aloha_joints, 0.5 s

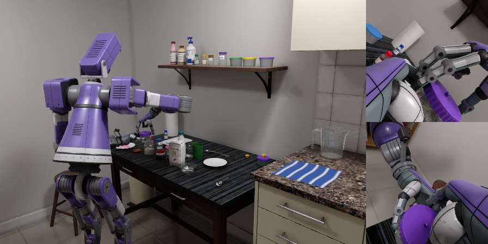R joints 88 59 -80 110 102 -57 -46, 416 -141 197, 0 0 -100, 4 100 0, 92, tips 15 -7 124, 24 100 125, 6 100 125, -10 40 66. L joints 21 14 -46 102 -32 -8 129, 412 -134 165, 19 -98 -8, -98 -19 0, 63, tips 15 -7 124, 24 -85 125, 6 -85 125, -10 -43 56. Torso joints 473. Base. Camera -1360 -812 710, 95 22 -23, 22 -97 -2
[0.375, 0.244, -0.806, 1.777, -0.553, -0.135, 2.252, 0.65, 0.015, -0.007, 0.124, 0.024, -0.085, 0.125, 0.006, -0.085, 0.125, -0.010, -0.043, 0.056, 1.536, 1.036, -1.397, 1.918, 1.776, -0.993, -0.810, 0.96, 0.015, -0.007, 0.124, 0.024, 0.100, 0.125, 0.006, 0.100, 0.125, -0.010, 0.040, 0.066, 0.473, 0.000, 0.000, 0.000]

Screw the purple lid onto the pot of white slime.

[0.374, 0.245, -0.807, 1.775, -0.554, -0.134, 2.252, 0.50, 0.018, -0.049, 0.115, 0.022, -0.063, 0.122, 0.005, -0.064, 0.120, -0.010, -0.043, 0.056, 1.571, 0.890, -1.394, 1.713, 1.960, -1.289, -1.317, 0.96, 0.015, -0.007, 0.124, 0.024, 0.100, 0.125, 0.006, 0.101, 0.125, -0.010, 0.041, 0.065, 0.473, 0.000, 0.000, 0.000]
